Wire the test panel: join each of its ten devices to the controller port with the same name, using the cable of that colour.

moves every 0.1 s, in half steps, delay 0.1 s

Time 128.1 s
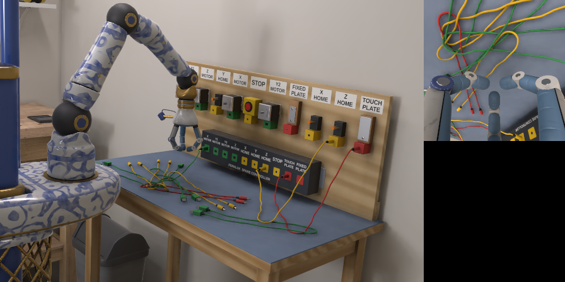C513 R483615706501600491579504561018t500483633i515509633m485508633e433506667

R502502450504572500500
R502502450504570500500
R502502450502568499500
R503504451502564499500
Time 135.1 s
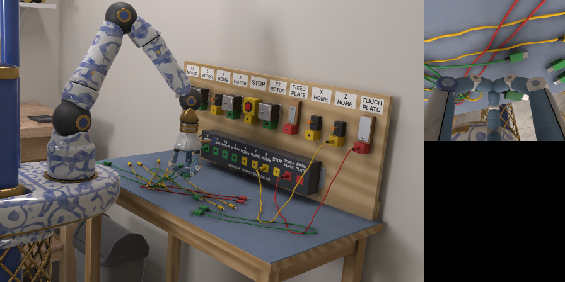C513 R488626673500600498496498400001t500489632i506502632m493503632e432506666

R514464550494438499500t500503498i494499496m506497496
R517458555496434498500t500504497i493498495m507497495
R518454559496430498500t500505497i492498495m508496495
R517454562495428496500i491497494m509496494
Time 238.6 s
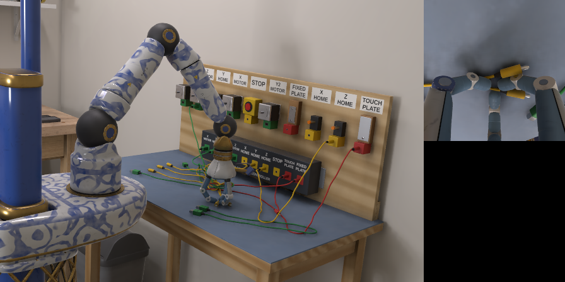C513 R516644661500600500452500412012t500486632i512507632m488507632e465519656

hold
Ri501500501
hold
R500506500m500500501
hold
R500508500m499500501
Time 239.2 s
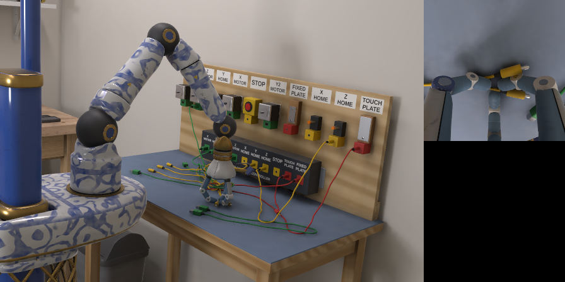C513 R516644661501600500453500412012t500486632i512507632m488507632e465518655

Rt500499501
Rt500499502m499500502
Ri501499502
Rt500501501i499498501m501499501
Rt500504501i497497501m504498501
Ri496497500
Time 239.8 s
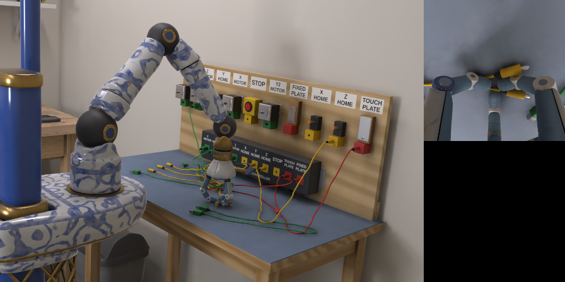C513 R516644661501600500453500412011t500486632i511507632m488507632e465518655

Rt500504500i496498500m504498500
R499508498t500499500i496498500m504497500
Ri496498500
Ri496498500m504497500
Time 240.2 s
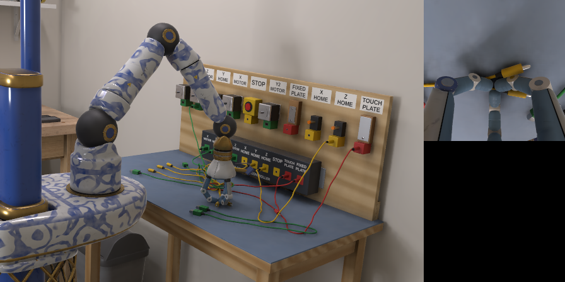C513 R516644661500600500453500412005t500488632i508504632m491505632e465518655

Ri496498500m502499500
Ri495498500m500501500
hold
Rt500501500i498500499m502500499
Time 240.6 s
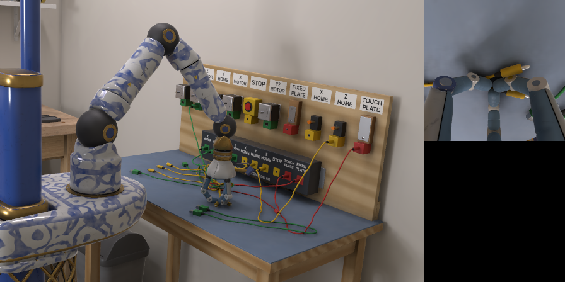C513 R516644660500600500453500412004t500487632i506503632m491504632e465518655

Rt500503499i495498497m506498497
Rt500506497i493496494m509496494
Ri491496494m510495494
Rt500506497
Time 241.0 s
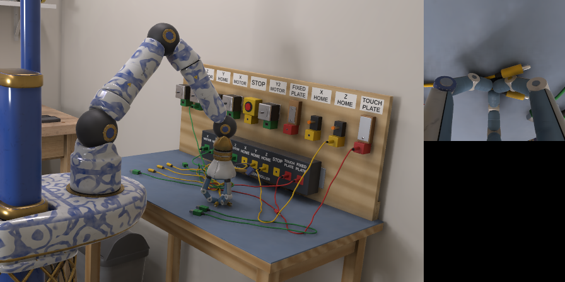C513 R516644661500600500453500412003t500488631i506503632m491504632e465519655

hold
hold
hold
hold
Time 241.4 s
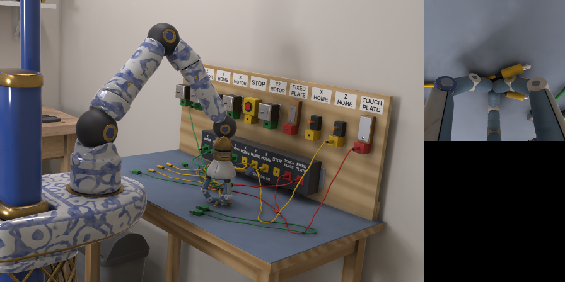C513 R516644661500600500453500412002t500489631i506503632m491504632e465519655

hold
hold
R500498500
R500490500
R500484500i491496494m510495494
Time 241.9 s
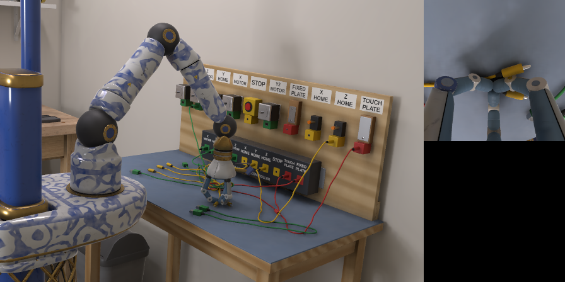C513 R516644661500600500453500412002t500489632i506502632m491504632e465518655

R499478498t500503498i493497496m508497496
R500472500t500502499i495498497m505498497
R500466500
R500462500
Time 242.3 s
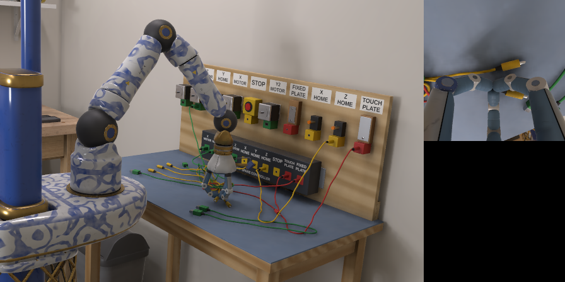C513 R516640660500600500453500412002t500489632i506502633m492504633e462516654

R500462500m506498497
R500466500
R500472500
R500484500
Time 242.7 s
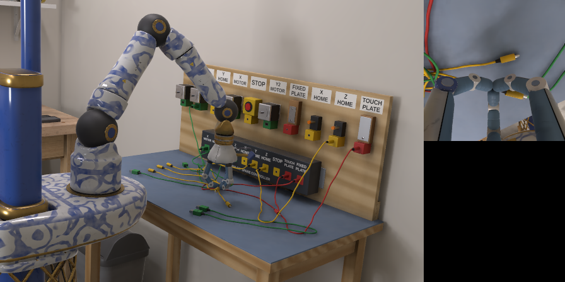C513 R516631660500600500453500412002t500489632i506502633m492503633e458512652

R500494500
hold
hold
R491498494500484500500
R483494487498468501500
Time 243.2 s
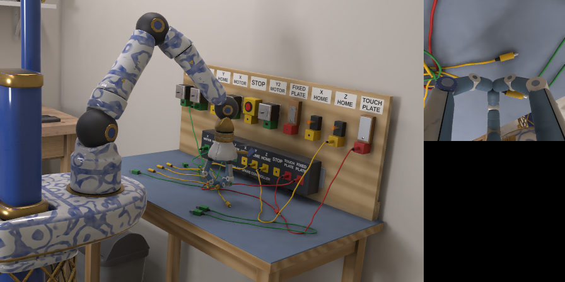C513 R516630660500600500453500412002t500489632i506502633m492503633e457512651

R476490480497456502500
R471490476497450502500
R465490470497446502500t500503498
R460488466497440502500t500504498i493498496m507497496
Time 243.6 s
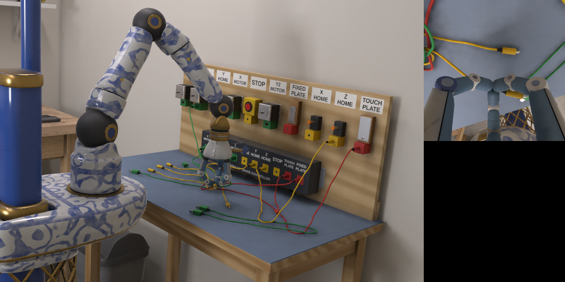C513 R512628657500600498476498403002t500489632i506502633m492503633e455508646

R457486465496436500500t500504497i492497495m508497495
R453484466496432500500t500505497i491497494m509496494
R445480475496430500500t500506496i490496493m510496493
R442478489496428500500m511495492
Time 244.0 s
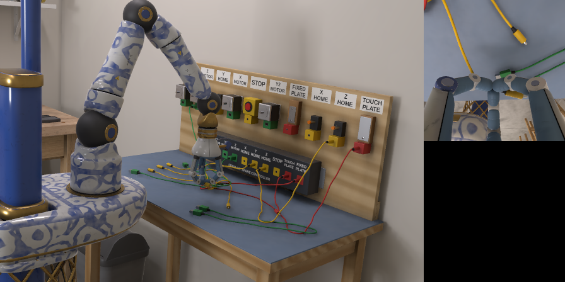C513 R502625649502600496529495404002t500489632i506502633m492503633e449502637

R452482518496426498500
R467486546496424498500t500507496
R482490565496424498500
R494492570496424498500i490496493
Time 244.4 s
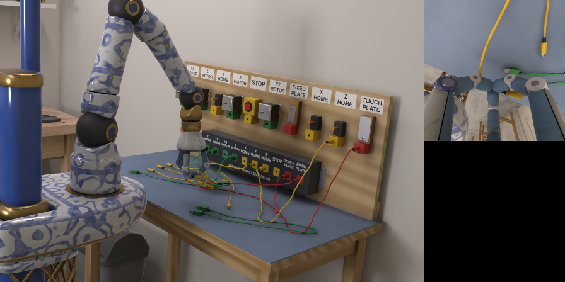C513 R492622651506600495570492429001t500489632i506502633m492503633e441498629

R504494568499426498500i489495492
R510494566501426497500
R517494565501430497500
R523492564501432497500
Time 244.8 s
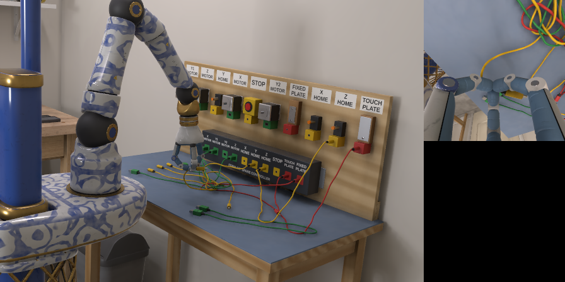C513 R492620667511599498598489484001t500490633i506502633m492503633e441499633

R529492562502436496500
R534494559502440496500
R537494557502446496500
R542494556503452498500
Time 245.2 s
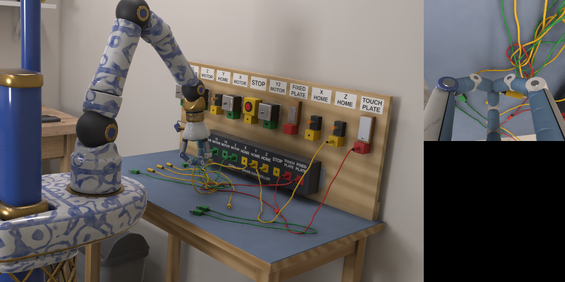C513 R498618681513599504594486532001t500490632i506502633m492503633e446502638

R545492557503460498500i490496494m510496494
R548494562503470498500i490496493m511496493
R557502570502484499500t500504497i492497495m508497495
R564512578t500503498i493497496m508497496
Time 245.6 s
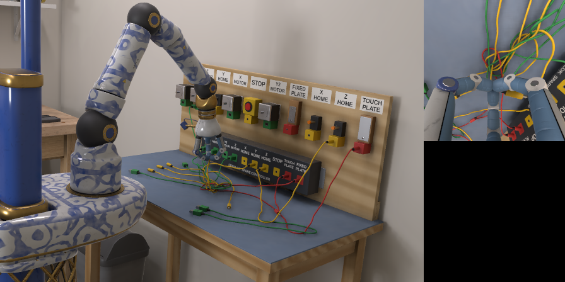C513 R508617694513599509580484558001t500490633i506502633m492503633e453506643

R564524573t500504497i492497495m509497495
R555534562t500505497i491496494m510496494
R544536545t500506496i490496493m511496493
R534536533i489495492m512495492
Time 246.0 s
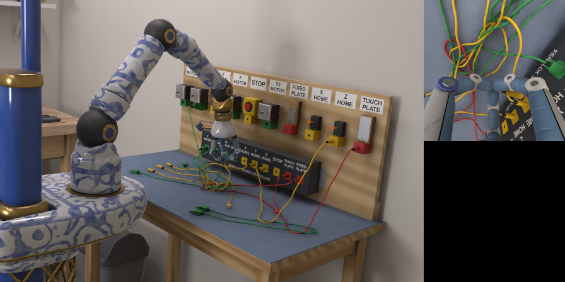C513 R520620707512599509579485560001t500490633i506502633m492503634e464517655

R525530522t500507495
R517522516
R507510507t500505497i491497494m509497494
R501504502t500503498i493498496m507498496
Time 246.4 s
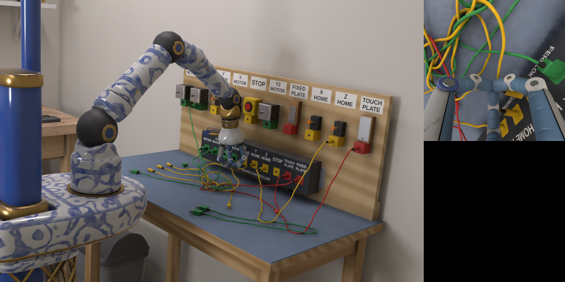C513 R527628715512599509579484559001t500490633i506502633m492503634e469525660

hold
hold
hold
R507500503
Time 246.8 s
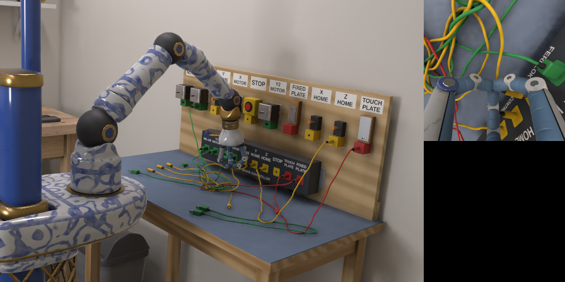C513 R527628715513599510579484559001t500490633i506502634m492503634e469525660

R511500507
R512500509
R507500507
R506500506
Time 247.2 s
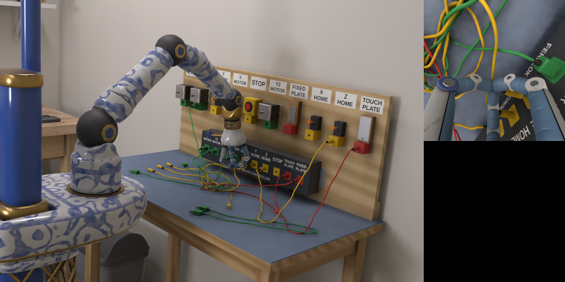C513 R529629716513599510579484559001t500490633i506502634m492503634e470527661

R507502503
R506504501
R506502501
R507502503
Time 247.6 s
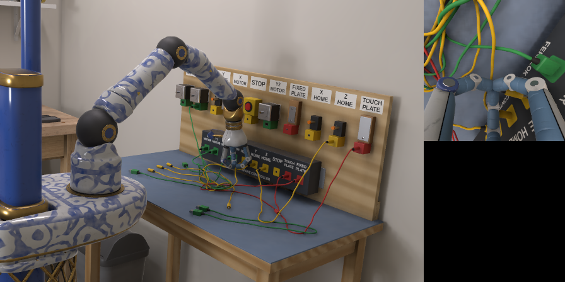C513 R530629717513599510579484559001t500490633i506502634m492503634e471528662

R505500504502498499500
R503496505501494497500t500504497i492497495m508497495
R500492507502488496500t500505496i492497494m509497494
R499490510503484498500t500506496i491497493m510497493
